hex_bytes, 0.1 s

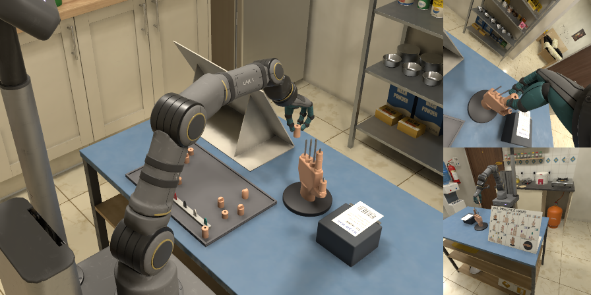R 190 853 1243, 0 100 0, 90 0 43, 10, tips 13 27 105, 20 48 106, 5 51 105. Base. Camera 1111, 0 59 80, 100 0 0

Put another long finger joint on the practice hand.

7C886E7EE80881E819FFF800800800800800800800800800800800800
